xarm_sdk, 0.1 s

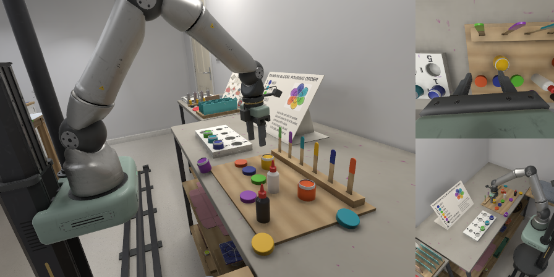R 558 -8 97, 5 1 -100, 6 -100 -1, 60. Base. Camera 208 -686 383, 24 91 -33, 95 -29 -11
arm.set_servo_cartesian([557.5, -8.1, 97.4, -179.6, -2.7, 3.7])
arm.set_gripper_position(462)
base.move(0.0, 0.0, 0.0)

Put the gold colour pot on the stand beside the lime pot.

arm.set_servo_cartesian([567.7, -45.0, 91.8, -180.1, -0.7, 3.7])
base.move(0.0, 0.1, 0.0)
